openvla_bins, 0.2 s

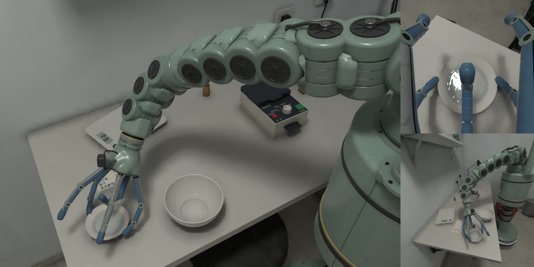R -239 216 888, -35 93 8, -20 -15 97, 120, tips 0 -100 191, 95 -31 192, 35 48 193, 23 -32 116, -57 -19 193. Camera 812, -1 -72 -70

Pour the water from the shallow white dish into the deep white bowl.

128 125 125 128 128 128 148 128 128 128 128 128 128 128 128 128 128 128 128 128 128 128
